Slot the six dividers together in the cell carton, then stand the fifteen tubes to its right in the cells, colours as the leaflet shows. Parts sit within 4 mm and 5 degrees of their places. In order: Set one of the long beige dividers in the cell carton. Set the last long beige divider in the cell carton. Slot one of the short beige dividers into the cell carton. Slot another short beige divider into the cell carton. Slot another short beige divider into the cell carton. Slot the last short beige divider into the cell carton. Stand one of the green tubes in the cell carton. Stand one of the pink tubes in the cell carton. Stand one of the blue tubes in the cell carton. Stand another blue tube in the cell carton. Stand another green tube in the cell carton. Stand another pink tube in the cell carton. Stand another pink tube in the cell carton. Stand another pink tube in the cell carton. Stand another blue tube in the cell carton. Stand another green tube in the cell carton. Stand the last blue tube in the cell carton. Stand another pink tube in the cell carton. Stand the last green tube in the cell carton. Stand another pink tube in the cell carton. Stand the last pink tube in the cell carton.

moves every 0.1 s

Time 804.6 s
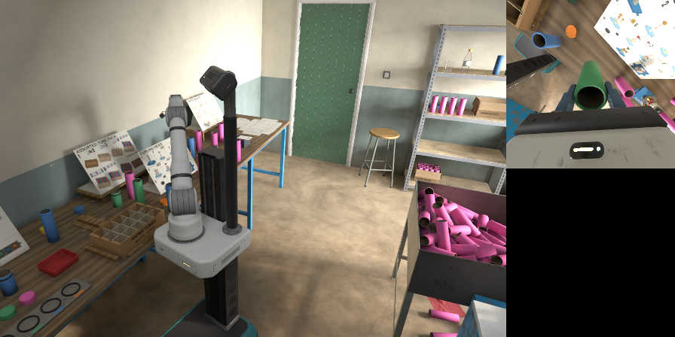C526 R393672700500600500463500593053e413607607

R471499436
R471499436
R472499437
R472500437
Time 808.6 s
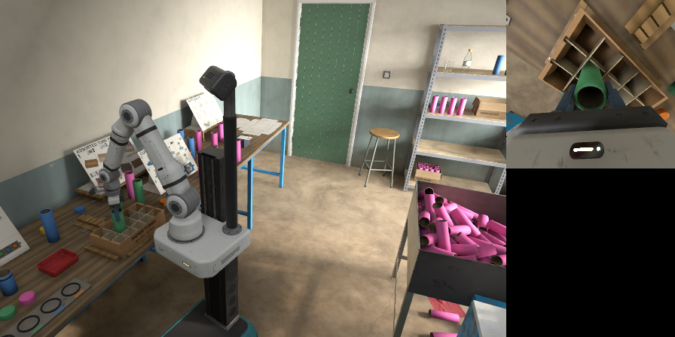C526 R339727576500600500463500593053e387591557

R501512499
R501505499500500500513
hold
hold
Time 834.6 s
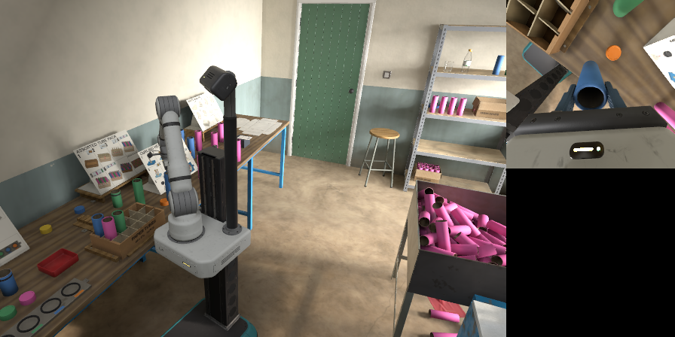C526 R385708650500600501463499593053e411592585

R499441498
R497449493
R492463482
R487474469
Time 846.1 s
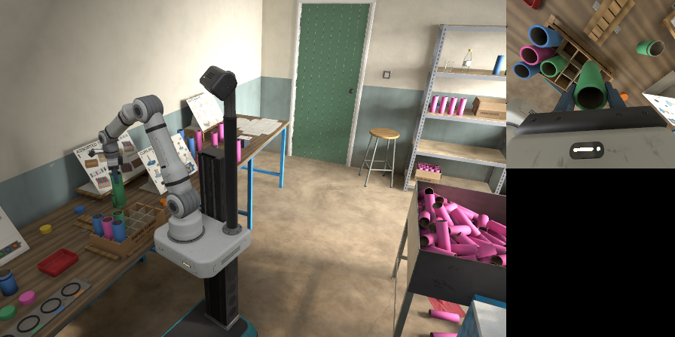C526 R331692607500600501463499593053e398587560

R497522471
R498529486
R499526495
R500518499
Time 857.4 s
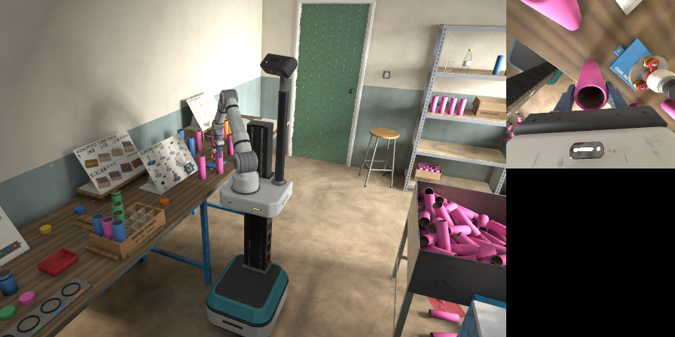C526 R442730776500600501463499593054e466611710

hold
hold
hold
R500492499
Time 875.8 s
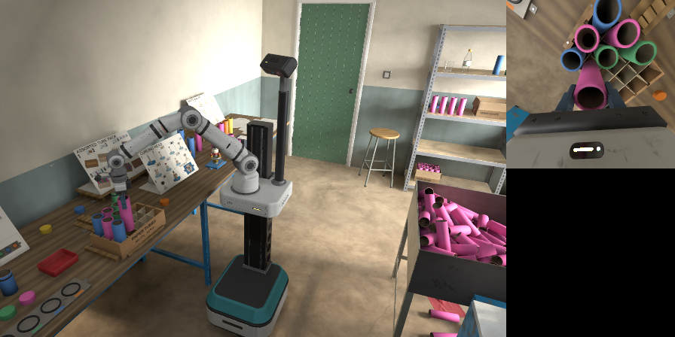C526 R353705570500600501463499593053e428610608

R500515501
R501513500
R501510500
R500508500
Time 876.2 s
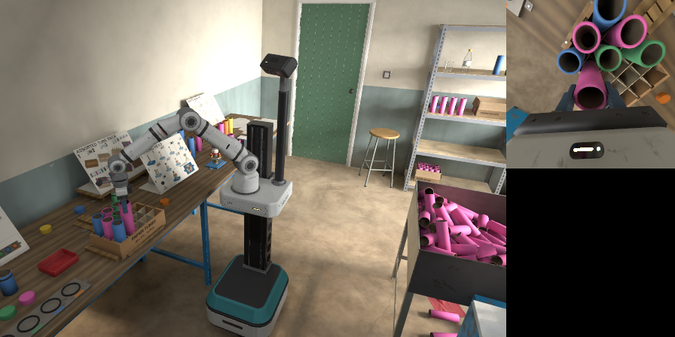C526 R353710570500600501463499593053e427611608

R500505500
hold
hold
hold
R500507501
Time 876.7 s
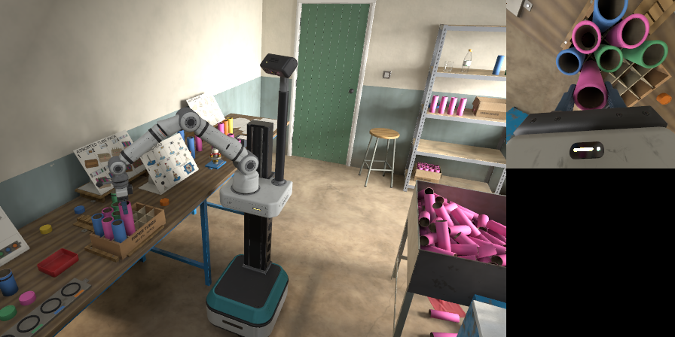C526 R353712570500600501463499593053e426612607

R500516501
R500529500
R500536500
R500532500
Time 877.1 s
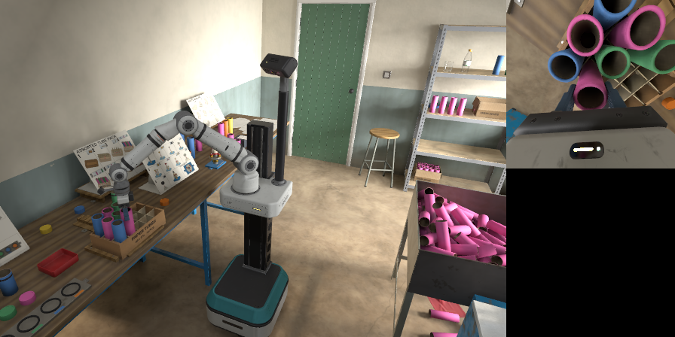C526 R353723570500600501463499593053e423616606

R500521500
R501511500
R500505500500500500513
R500502500
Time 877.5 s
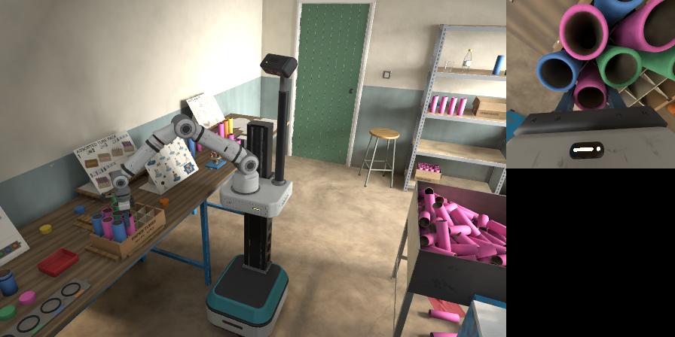C526 R353729570500600501463499593053e421619605

hold
hold
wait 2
R500499500
R500492500
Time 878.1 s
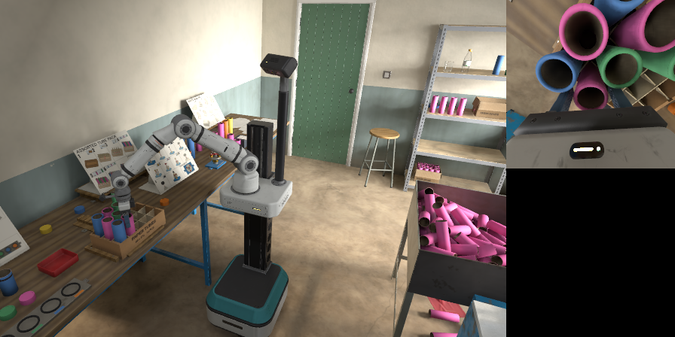C526 R353729570500600501463499593066e421619604

R500483501
R500469502
R499459504500500500510
R497462514500499500500
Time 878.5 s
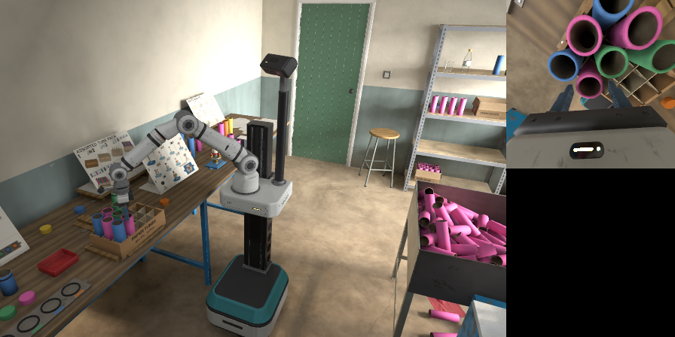C526 R353717570500600501463499593067e425614607

R495471526500497500500
R491480543500494500500
R488485556500491500500
R487488564500489500500
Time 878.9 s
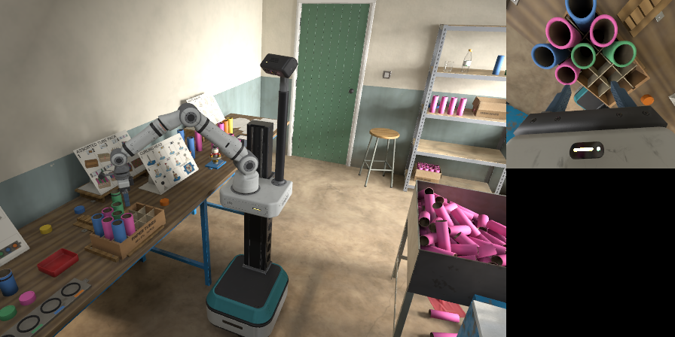C526 R349708587500600500455500589076e426608616

R486488566500487500500
R486487566500485500500
R486487566501485500500
R486487566501484500500
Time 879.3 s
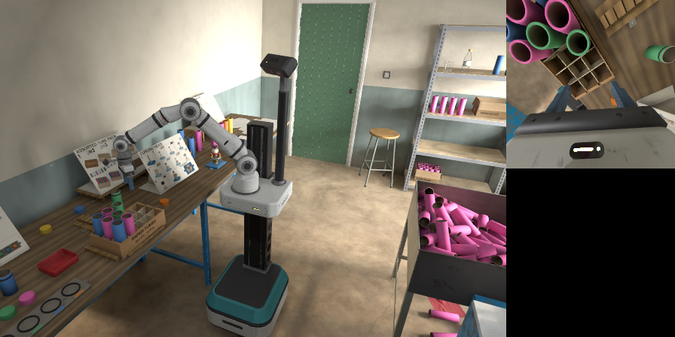C526 R343702616500600500437500578076e426605630

R486488566500484500500
R486488566500484500500
R486488567501483500500
R486488566501483500500
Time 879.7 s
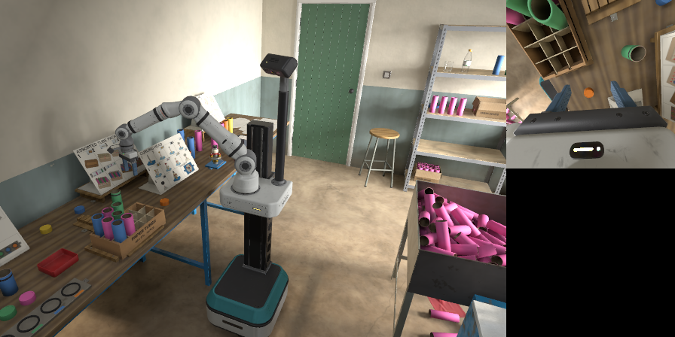C526 R336697644500600500420500560076e423607643

R486488566501484500500
R487488566500485500500
R486487566500486500500
R486488565501487500500
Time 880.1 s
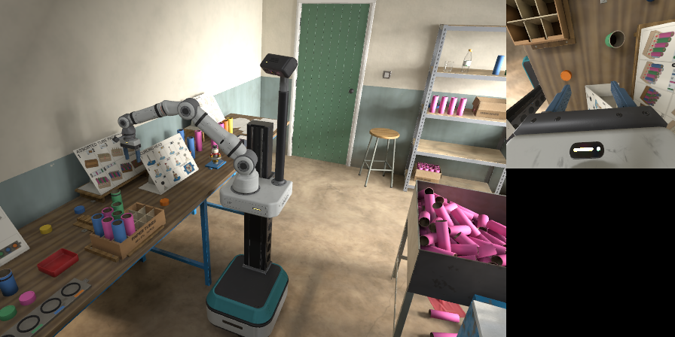C526 R331692669501600500410501543076e418613655

R487491563501489500500
R489497554500492501500
R492503542500494501500
R495508526
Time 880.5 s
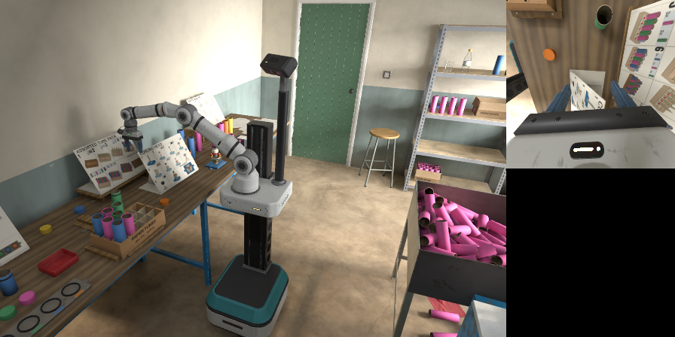C526 R325690696500600500404500528076e413624667

R497510513501498500500
R498507504
R499502501
hold
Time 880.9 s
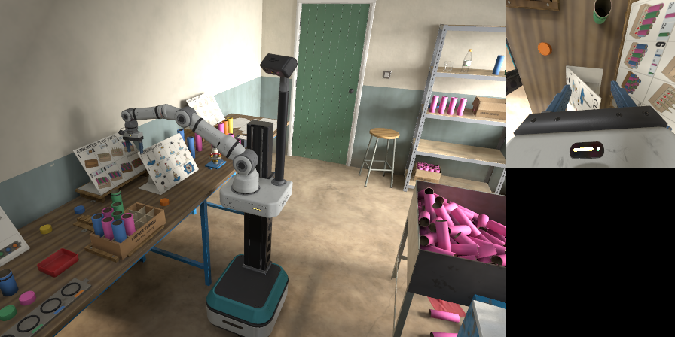C526 R324693699500600501403500526076e411627669

hold
B499500500
B496500498
B491500495
B485500491
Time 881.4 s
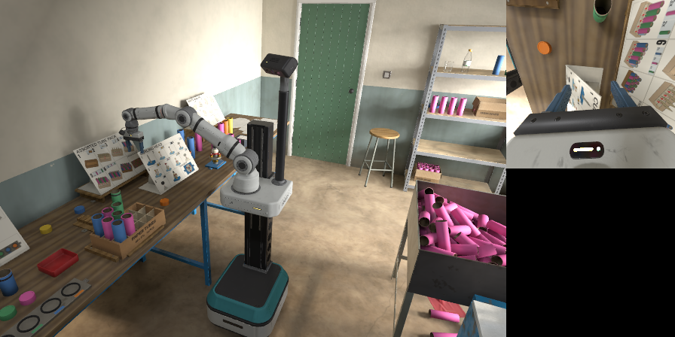C526 R325693701500600501404500526076e412627671

B480500487
B476500482
B472501479
R500500500 B468501476
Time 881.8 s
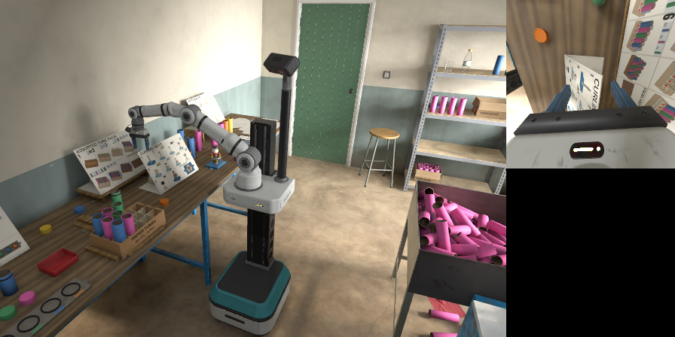C526 R330693715500600501404500529076e417627682

B463501474
B459501471
B456502468
B453502467
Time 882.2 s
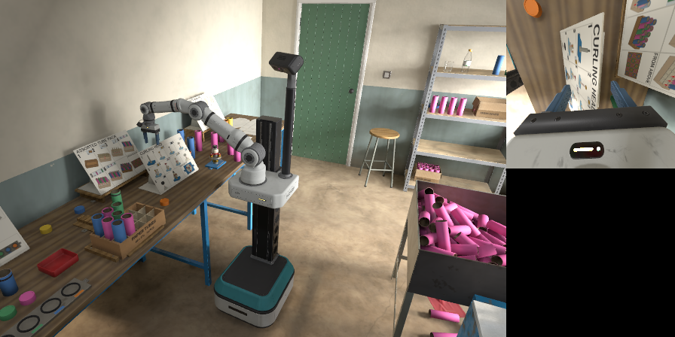C526 R341692740500600501406500534076e425627703

R501500501 B451503466
R501500501 B449503464
B448504464
B447504465
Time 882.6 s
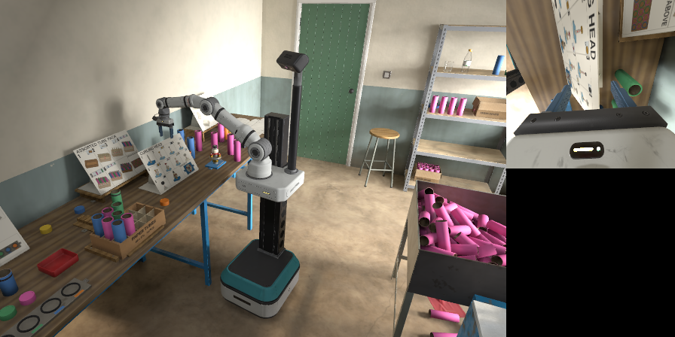C526 R354693768500600501409500540076e438627729

B446504467
B446505468
B447505469
B448505471
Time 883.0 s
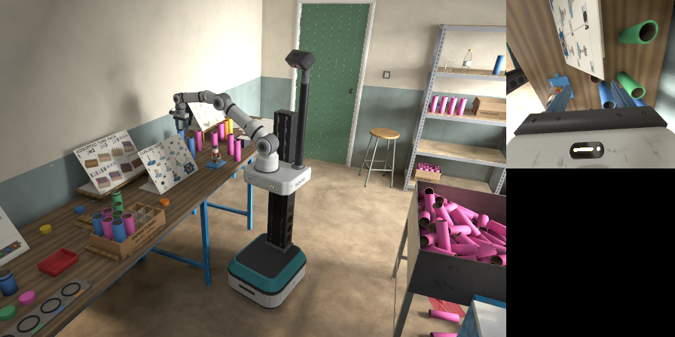C526 R377693808500600500413500550076e454627756

B449505477
B450505480
B452505483
R499500498 B454505486
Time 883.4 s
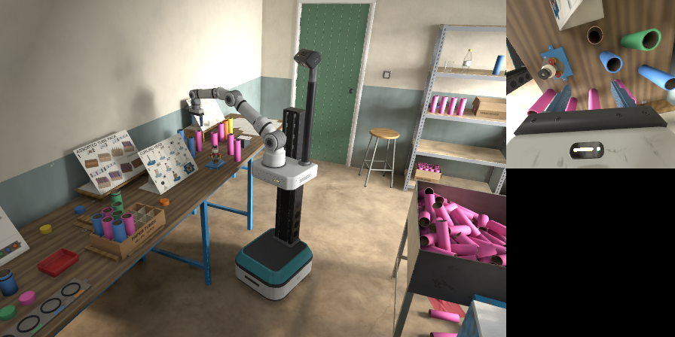C526 R396693834500600500417500556076e470627779

B457505487
B460505488
B464506491
B469505493
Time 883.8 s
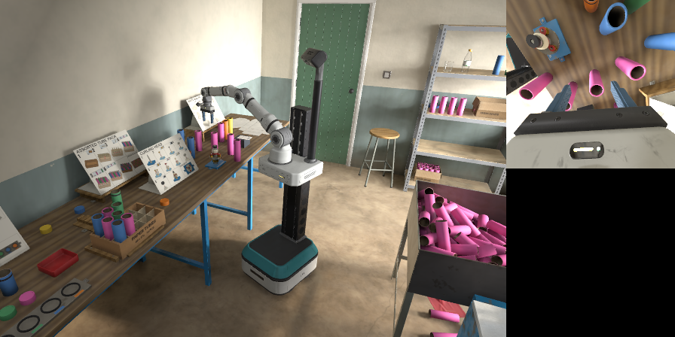C526 R416693858500600500421500562076e484627796

R499500500 B473506496
B477506499
B482506502
B486506502
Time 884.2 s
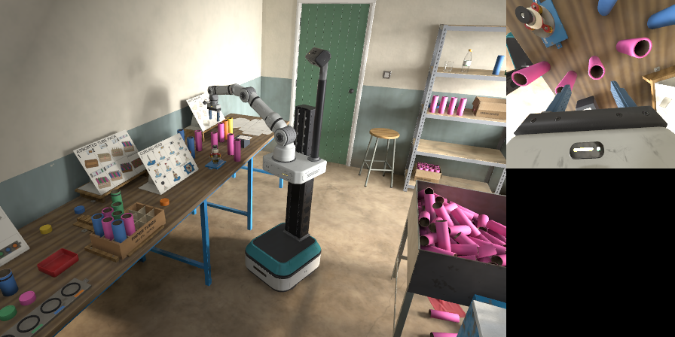C526 R425693868500600500423500564076e492627805

B491506502
hold
hold
hold
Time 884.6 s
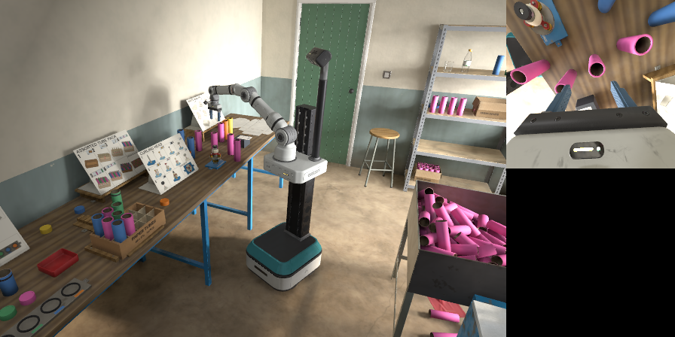C526 R426693869500600500423500564076e493627806

R498507502500499500500 B500500500
R496517504500497500500
R493531504500495500500
R493542506500494500500
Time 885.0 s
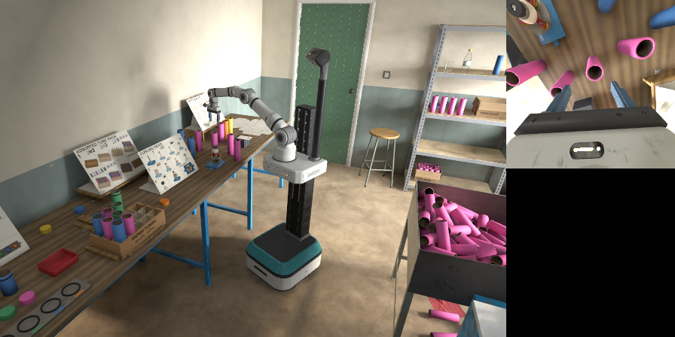C526 R424700870501600500420500560076e491631807

R494549506500495500500
R494550504500496500494
R497545502
R500539501
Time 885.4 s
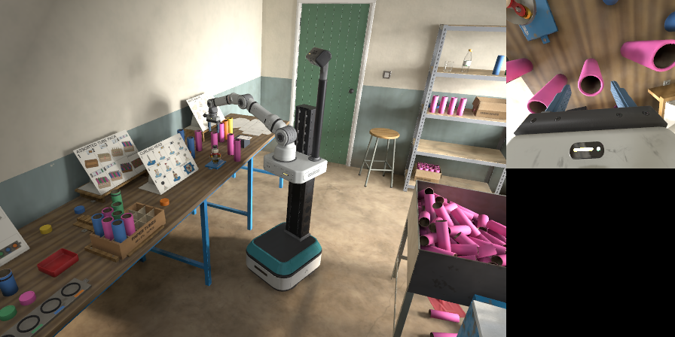C526 R422720872501600500417501556075e488641811

R501530500
R500521499500500500481
R500510500
R500503500
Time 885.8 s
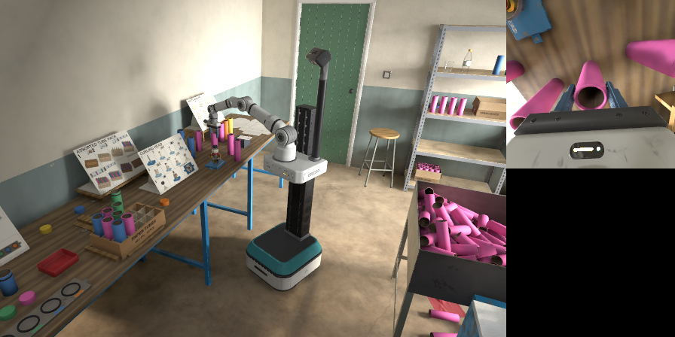C526 R422730872501600500417501556057e487645812

hold
hold
hold
R500491500
R500478500
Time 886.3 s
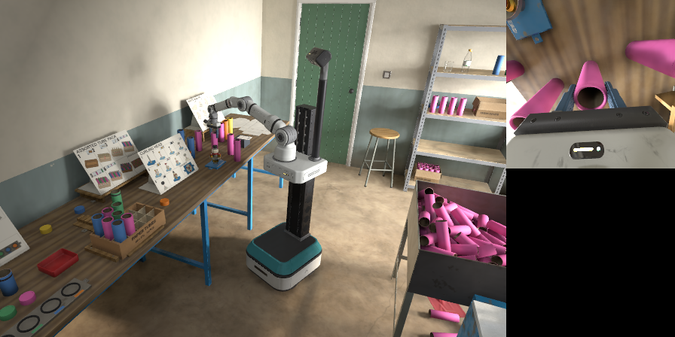C526 R422730873501600500417501556053e487645812

R500459500
R500444500
R500433499
R501432497
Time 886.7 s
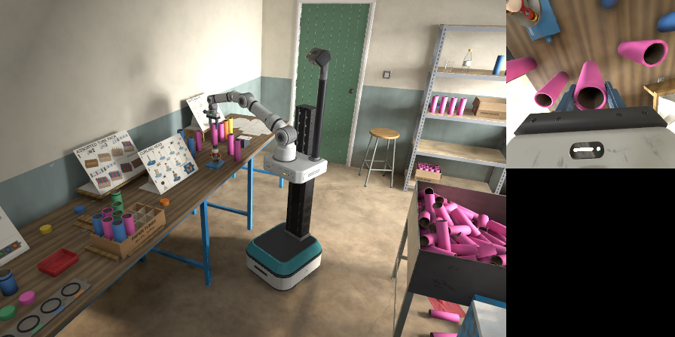C526 R422711873501600500417500556053e489637809

R503442488
R507456475500500500500
R513466457
R519472443
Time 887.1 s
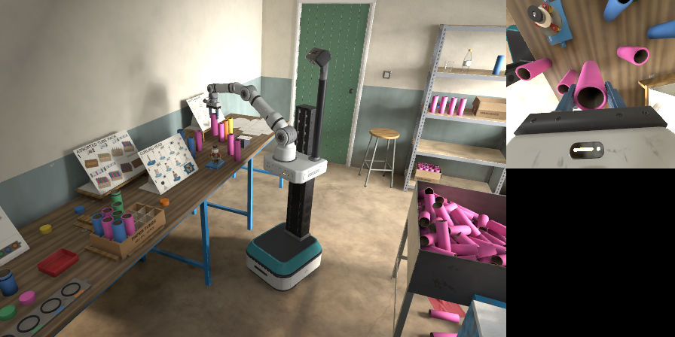C526 R425687862500600500417500556053e495620801

R521474434
R522476432
R522482430
R522488429
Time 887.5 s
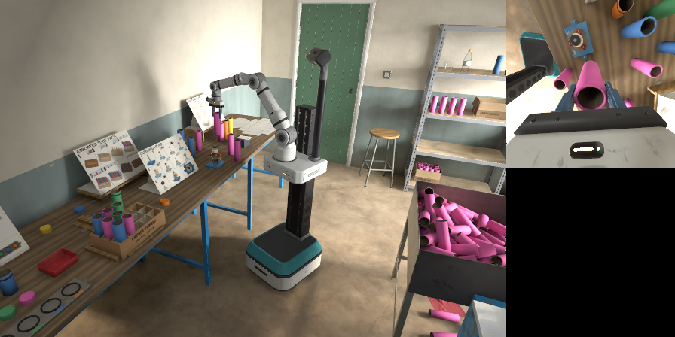C526 R435677833500600501417500556053e509597781

R522494428
R523498428
R523500428
R522501428
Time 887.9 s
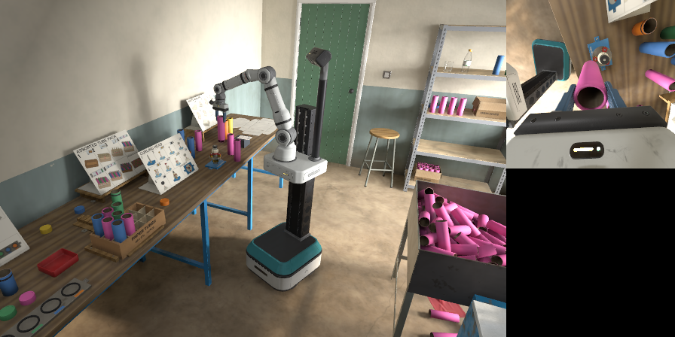C526 R446676803500600501417499556053e523586763

R522502428
R522503428
R522504427
R523505427
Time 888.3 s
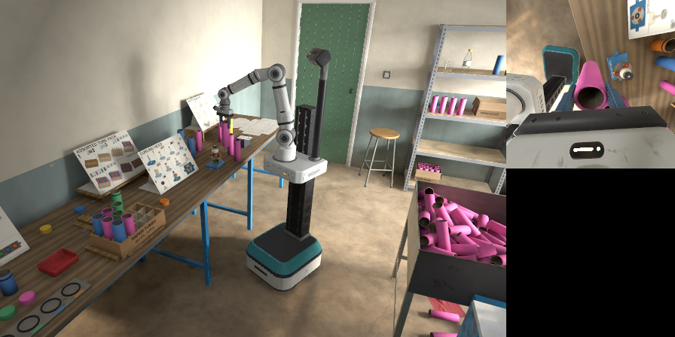C526 R456677772500600501417499556053e538581751

R522505428
R522504428
R522504427
R522504427
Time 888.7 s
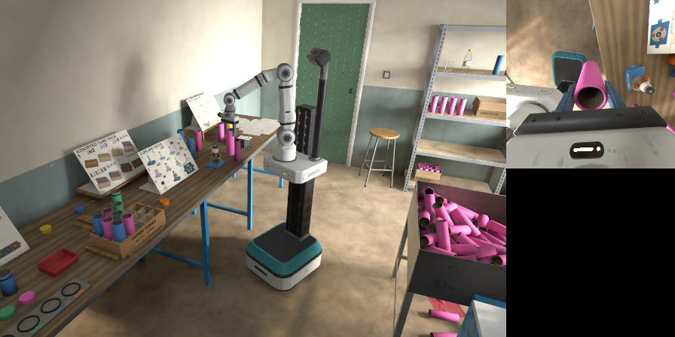C526 R466680741500600501417499556053e549580747

R522505427
R522505427
R522505427
R522505426
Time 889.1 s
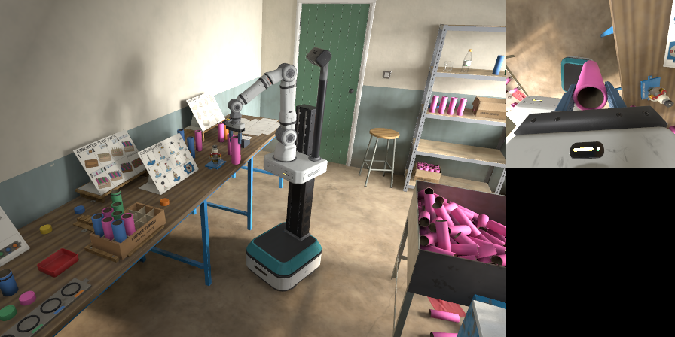C526 R476682711500600501417499556053e550579745

R522505426
R522504426
R522505426
R522505426
